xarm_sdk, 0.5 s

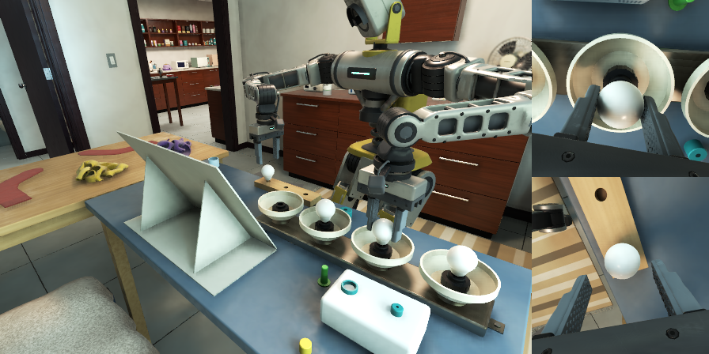R 381 -124 109, 0 0 -100, 98 21 0, 64. L 389 375 108, 0 0 -100, 17 -98 0, 43. Base. Camera 824 706 450, -42 -81 -40, -88 48 -4
right.set_servo_cartesian([380.6, -124.4, 108.5, -179.9, 0.0, 102.3])
right.set_gripper_position(498)
left.set_servo_cartesian([388.6, 374.6, 107.9, -179.9, 0.1, 10.0])
left.set_gripper_position(335)
base.move(0.0, 0.0, 0.0)

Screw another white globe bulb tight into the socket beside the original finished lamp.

right.set_servo_cartesian([380.7, -124.4, 108.4, -179.9, 0.0, 102.3])
left.set_servo_cartesian([389.5, 373.6, 107.7, -180.0, 0.2, -53.3])
left.set_gripper_position(297)
